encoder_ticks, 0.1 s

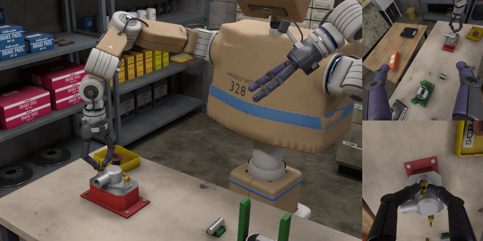R joints 110 20 -123 71 -70 26 -34, 483 -263 904, -2 1 -100, -100 9 2, 9, tips 0 -11 145, 0 15 146. L joints 135 60 -75 131 -70 18 -146, 378 190 1219, 58 -52 -62, -76 -62 -20, 126, tips 0 75 146, 0 -74 147. Torso joints 470. Base. Camera 1113 687 1526, -66 -64 -40, -70 71 1
3297,2271,645,2851,1254,2341,1658,9,0,-11,145,0,15,146,3584,2725,1190,3533,1249,2257,385,126,0,75,146,0,-74,147,470,0,0,2048

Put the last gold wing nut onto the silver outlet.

3292,2276,654,2853,1248,2333,1689,0,0,3,138,0,-8,135,3584,2725,1190,3533,1249,2257,384,126,0,75,146,0,-74,147,469,0,0,2048
